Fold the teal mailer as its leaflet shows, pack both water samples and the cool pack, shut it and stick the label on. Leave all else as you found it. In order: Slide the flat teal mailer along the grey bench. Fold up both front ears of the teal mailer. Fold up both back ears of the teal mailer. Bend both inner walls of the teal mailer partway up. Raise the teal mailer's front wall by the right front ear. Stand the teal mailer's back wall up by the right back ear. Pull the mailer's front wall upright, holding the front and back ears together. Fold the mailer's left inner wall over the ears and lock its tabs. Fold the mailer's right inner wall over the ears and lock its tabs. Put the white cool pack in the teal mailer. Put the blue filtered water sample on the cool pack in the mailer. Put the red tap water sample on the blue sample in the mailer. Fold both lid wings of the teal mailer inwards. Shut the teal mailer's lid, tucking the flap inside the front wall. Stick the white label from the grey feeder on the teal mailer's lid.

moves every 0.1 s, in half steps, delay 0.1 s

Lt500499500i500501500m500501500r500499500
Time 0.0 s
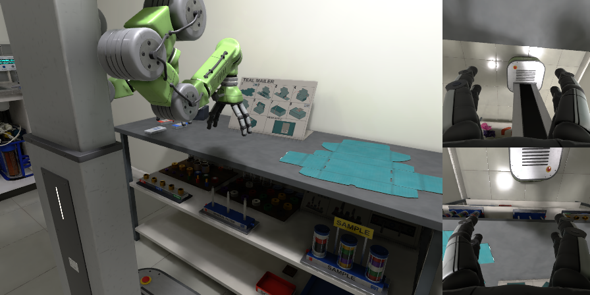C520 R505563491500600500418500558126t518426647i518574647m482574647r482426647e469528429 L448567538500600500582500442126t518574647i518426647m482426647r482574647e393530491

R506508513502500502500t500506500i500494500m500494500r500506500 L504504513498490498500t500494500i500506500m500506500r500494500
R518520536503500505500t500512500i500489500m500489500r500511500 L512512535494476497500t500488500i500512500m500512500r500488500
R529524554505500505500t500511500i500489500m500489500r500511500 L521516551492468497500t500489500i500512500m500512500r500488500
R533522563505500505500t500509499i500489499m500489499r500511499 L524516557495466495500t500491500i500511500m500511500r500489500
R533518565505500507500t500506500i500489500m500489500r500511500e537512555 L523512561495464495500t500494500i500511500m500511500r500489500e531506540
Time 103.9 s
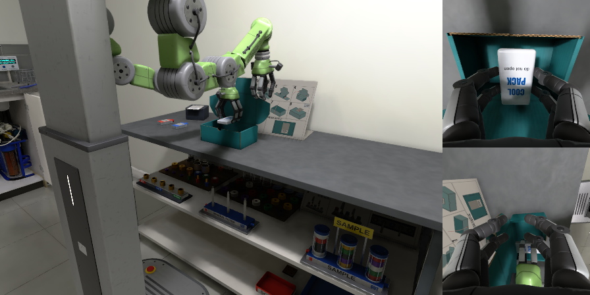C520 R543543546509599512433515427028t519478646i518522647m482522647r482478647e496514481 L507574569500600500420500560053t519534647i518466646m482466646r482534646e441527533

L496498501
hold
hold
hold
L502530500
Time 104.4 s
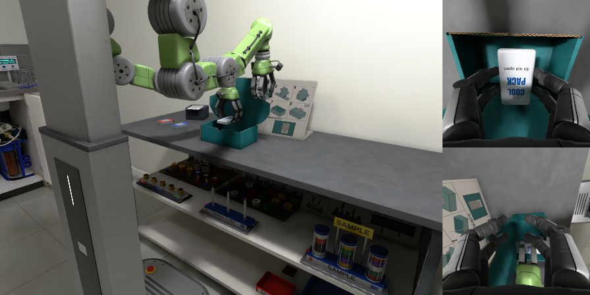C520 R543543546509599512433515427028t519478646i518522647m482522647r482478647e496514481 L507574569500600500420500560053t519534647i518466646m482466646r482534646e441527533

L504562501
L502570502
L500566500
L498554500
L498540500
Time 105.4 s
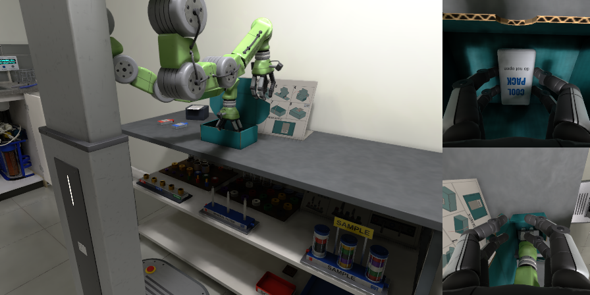C520 R543543546509599512433515427028t519478646i518522647m482522647r482478647e496514481 L508597570500600500420500560055t519535646i518464646m482465646r482535646e440534532

L498498500t500502500i500498500m500498500r500502500
Lt500502500i500498500m500498500r500502500
Lt500506500i500495500m500495500r500506500
Lt500510500i500490500m500490500r500510500
hold
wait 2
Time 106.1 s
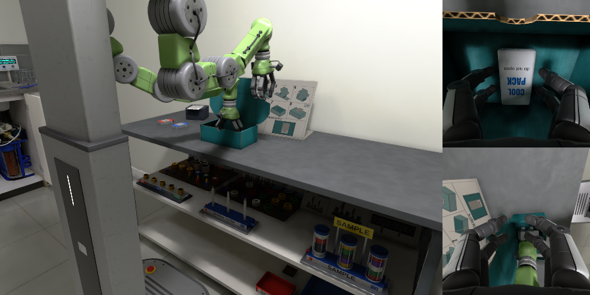C520 R543543546509599512433515427028t519478646i518522647m482522647r482478647e496514481 L508597570500600500420500560076t519546647i518454646m482455646r482545646e440534533

L496460497t500499500i500501500m500502500r500498500
Re497480495 L496418497t500494500i500508500m500508500r500492500e502494500
L496402497t500497500i500503500m500503500r500498500
L490404498t500498500i500503500m500504500r500497500
L467420512t500492499i500511499m500511499r500489499
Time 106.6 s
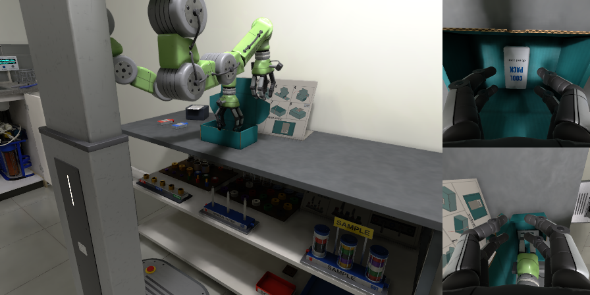C520 R543543546509599512433515427028t519478646i518522647m482522647r482478647e496511481 L508580570500600500420500560069t519543647i518458646m482458646r482542646e441533533

L440442526t500499500i500501500m500500501r500499500
L420470536
L409492542m500495501
L406502546
L408502546500502502500
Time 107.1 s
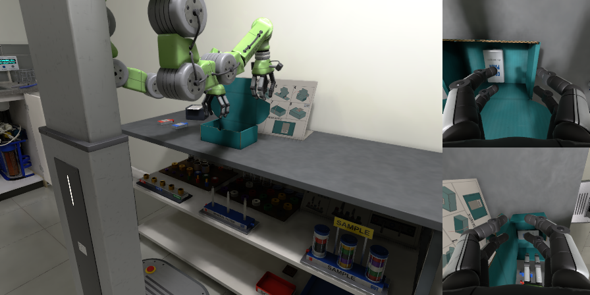C520 R543543546509599512433515427028t519478646i518522647m482522647r482478647e496511481 L490570578501600500420501560066t519541647i518459646m482459647r482541646e432531534

L412502549500504502500
L413504553502504502500
L418504558
L423504565500502502500
L427506568500504500500
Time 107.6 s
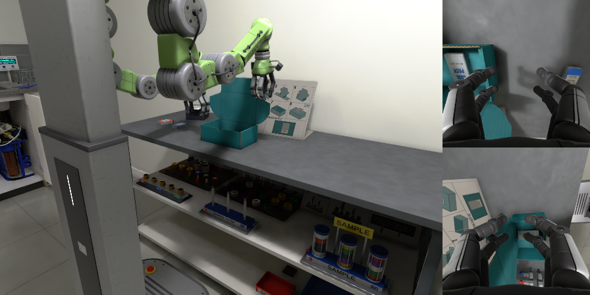C520 R543543546509599512433515427028t519478646i518522647m482522647r482478647e496511481 L467571593500600500421500562067t519542647i518459646m482459647r482541646e420533537

L429510568500504500500
L434518569502504502500
L442526573
L448534574502502500500
L450536574502504500500
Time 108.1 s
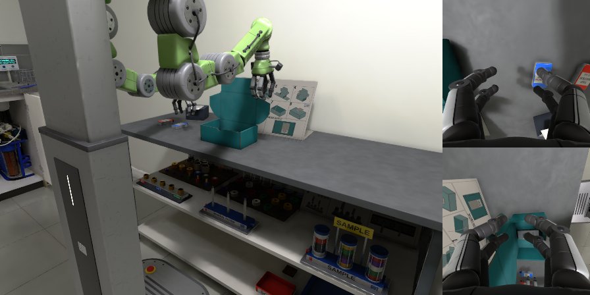C520 R543543546509599512433515427028t519478646i518522647m482522647r482478647e496511481 L449577614500600499423500564067t519542647i518459646m482459647r482541646e414532546

L453536571
L460530562502502498500
L477518535
L492504509
Le502474500
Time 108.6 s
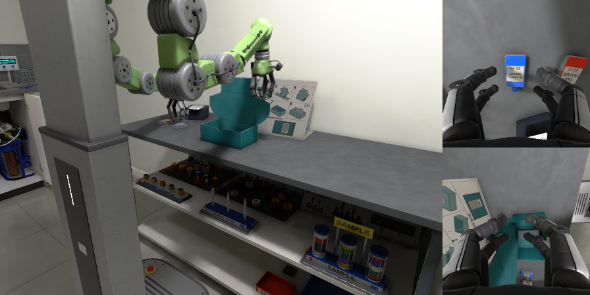C520 R543543546509599512433515427028t519478646i518522647m482522647r482478647e496511480 L439585629500600499425501566067t519542647i518459646m482459647r482541646e412531557

hold
hold
Le504472503
hold
L503498496
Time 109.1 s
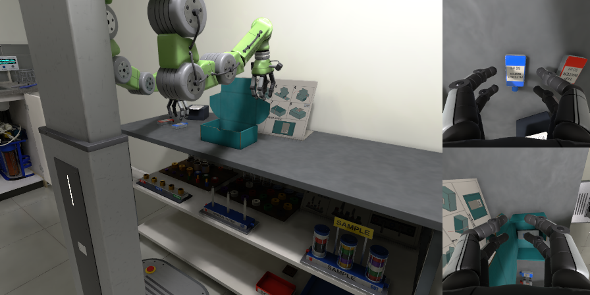C520 R543543546509599512433515427028t519478646i518522647m482522647r482478647e496511481 L439584629500600500425500566067t519542647i518459646m482459647r482541646e412531557

hold
hold
hold
L500532498
L502562500
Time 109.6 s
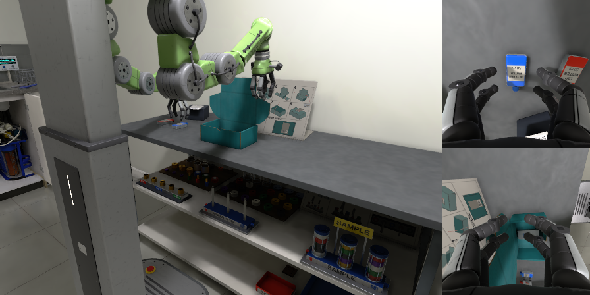C520 R543543546509599512433515427028t519478646i518522647m482522647r482478647e496511481 L440585629500600500425500566067t519542647i518459646m482459647r482541646e412531557

L502560500
L502542498
L500522498
hold
hold
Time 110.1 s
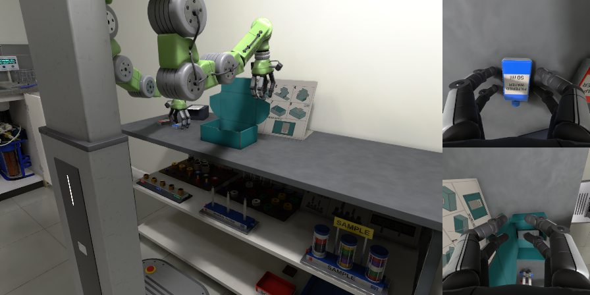C520 R543543546509599512433515427028t519478646i518522647m482522647r482478647e496511481 L441597629500600500425500566067t519542647i518459646m482459647r482541646e412535557

Lt500497500i500503500m500503499r500497500
Lt500491500i500508500m500508499r500492500
Lt500488500i500512500m500512500r500488500
Lt500488500i500512500m500512500r500488500
Lt500498500i500503500m500503500r500497500
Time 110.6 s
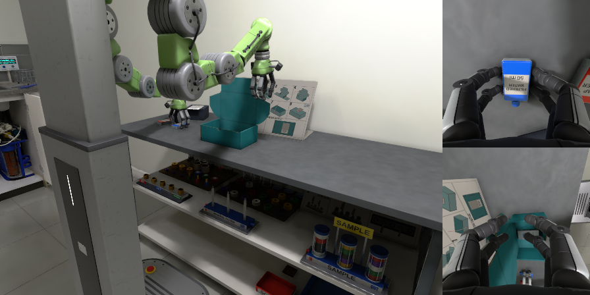C520 R543543546509599512433515427028t519478646i518522647m482522647r482478647e496511481 L440597629500600500425500566049t519532647i518467646m482467647r482533646e412535557

Lt500493498i500510498m500510498r500490498
Lt500489497i500517496m500516496r500484496
Lt500485496i500521494m500520494r500479494
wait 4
L498496498
hold
hold
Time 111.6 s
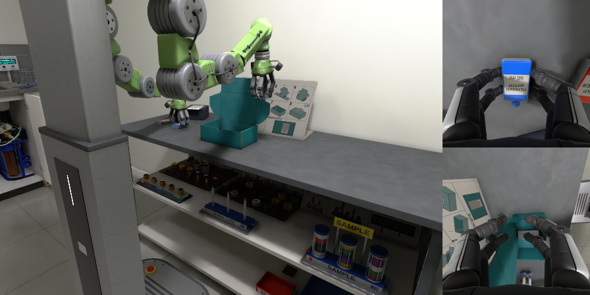C520 R543543546509599512433515427028t519478646i518522647m482522647r482478647e496511481 L440597629500600500425500566041t519528646i518472646m482472646r482528646e412535557

hold
L501458496
L504422489
L518416467
L531432441
L542446426500498502500
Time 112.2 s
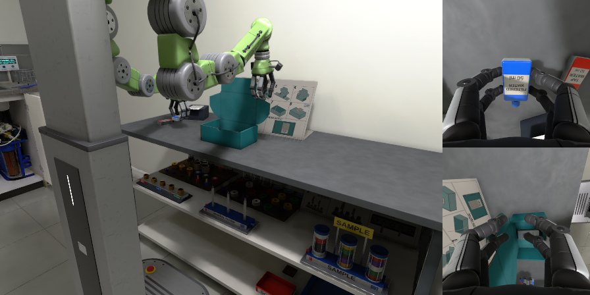C520 R543543546509599512433515427028t519478646i518522647m482522647r482478647e496511481 L443583624501600501425500566041t519528646i518472646m482472646r482528646e412533554

L547460419498496502500
L554468418498496500500
L557474421498496500500
L563480424
L566486427498496500500
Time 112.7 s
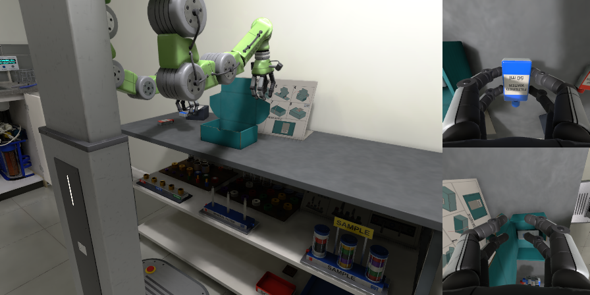C520 R543543546509599512433515427028t519478646i518522647m482522647r482478647e496511481 L457574603500600501423500563041t519528646i518472646m482472646r482528646e415534542

L570490429
L575492432498498500500
Re502502502 L579496437500496500500e533486484
L580498441
L582498450498496498500
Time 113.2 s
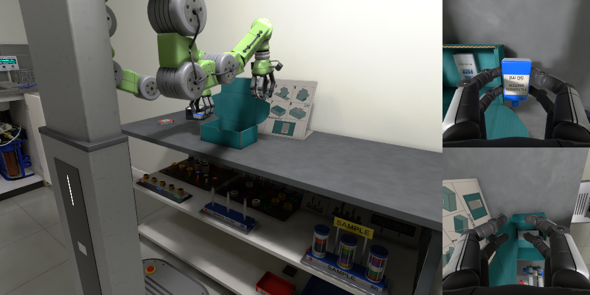C520 R543543546509599512433515427028t519478646i518522647m482522647r482478647e496511481 L477572585499600501421499561041t519528646i518472646m482472646r482528646e423533535

L586502455
L587500457
L585502457
L579502459500500498500
L563502465
